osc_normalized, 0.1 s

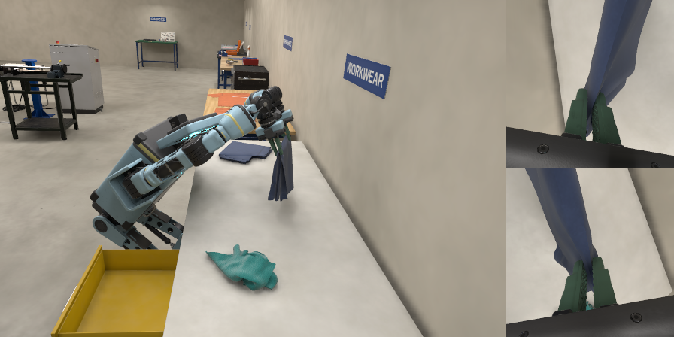R 669 -103 1114, 41 0 -91, 91 -2 41, 9. L 673 104 1113, 41 0 -91, -91 1 -41, 8. Base. Camera 863 -1452 1614, -20 90 -39, 97 24 5

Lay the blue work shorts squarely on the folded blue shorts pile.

[0.000, 0.000, 0.000, 0.000, 0.000, 0.000, 0.90, 0.000, 0.000, 0.000, 0.000, 0.000, 0.000, 0.88, -0.027, 0.087, -0.001]
